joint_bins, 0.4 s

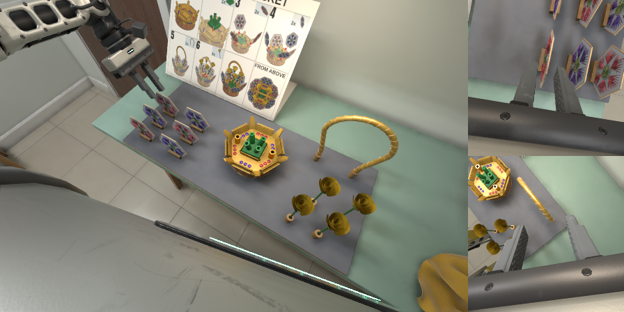R joints 58 75 -34 127 -81 83 0, 386 -232 315, 34 41 -85, 77 -64 0, 50. L joints 64 63 -75 70 -69 83 -101, 450 367 95, -10 -48 -87, -98 21 0, 22. Torso joints 428. Base. Head 19 60. Camera 103 22 504, 47 16 -87, 32 -95 0

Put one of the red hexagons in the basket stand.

128 128 128 128 128 128 128 116 117 123 126 130 127 114 128 52 128 128 128 128 128 128
